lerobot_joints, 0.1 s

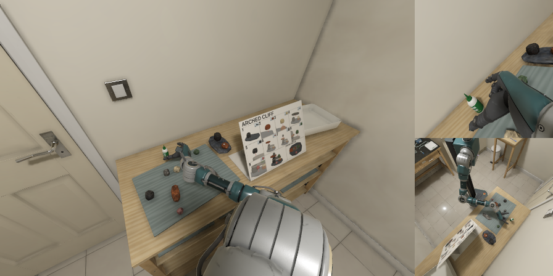R joints -7 38 0 95 -28 -39 147, 561 -459 75, 92 9 -39, 10 -99 1, 71, tips 15 -12 123, 16 105 124, 6 43 75, -10 40 66, -21 39 60. Torso joints 762. Base. Head -57 41. Camera 97 -76 671, 41 -63 -66, -84 -54 0
{"j1.pos": -7.0, "j2.pos": 37.8, "j3.pos": 0.1, "j4.pos": 94.6, "j5.pos": -27.8, "j6.pos": -38.6, "j7.pos": 147.4, "grip.pos": 74, "thumb_x.pos": 14.8, "thumb_y.pos": -12.1, "thumb_z.pos": 123.0, "index_x.pos": 15.8, "index_y.pos": 105.3, "index_z.pos": 123.7, "middle_x.pos": 6.0, "middle_y.pos": 43.4, "middle_z.pos": 74.8, "ring_x.pos": -10.1, "ring_y.pos": 40.1, "ring_z.pos": 65.9, "little_x.pos": -21.4, "little_y.pos": 39.1, "little_z.pos": 59.8, "t1.pos": 762.2, "forward.pos": 0.0, "left.pos": 0.0, "turn_left.pos": 0.0, "pan.pos": -57.3, "tilt.pos": 41.3}

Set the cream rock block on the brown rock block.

{"j1.pos": -7.1, "j2.pos": 38.4, "j3.pos": -0.3, "j4.pos": 94.9, "j5.pos": -27.5, "j6.pos": -38.9, "j7.pos": 146.6, "grip.pos": 67, "thumb_x.pos": 14.8, "thumb_y.pos": -5.1, "thumb_z.pos": 125.0, "index_x.pos": 14.8, "index_y.pos": 96.3, "index_z.pos": 125.7, "middle_x.pos": 6.0, "middle_y.pos": 43.8, "middle_z.pos": 75.1, "ring_x.pos": -10.1, "ring_y.pos": 40.2, "ring_z.pos": 65.9, "little_x.pos": -21.1, "little_y.pos": 39.3, "little_z.pos": 59.7, "t1.pos": 762.2, "forward.pos": 0.1, "left.pos": -0.2, "turn_left.pos": 0.0, "pan.pos": -57.2, "tilt.pos": 41.2}
